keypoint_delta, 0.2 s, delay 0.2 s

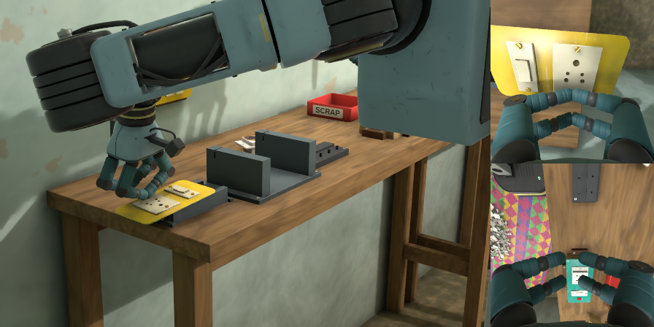R 265 290 1483, 0 100 0, -79 0 62, 14, tips 19 -15 109, 19 15 109, -19 15 109, -19 -15 110. L -168 409 1086, -5 99 12, -61 7 -79, 0, tips 19 5 108, 19 -5 108, -19 -5 108, -19 5 108. Base. Camera 434, 0 31 95, 100 0 0

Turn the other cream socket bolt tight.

R500500501496500502503501496t500500500i500500500m500500500r500500500 L503501502501499515512499503t500489491i500516485m500515486r500485486 B500500500
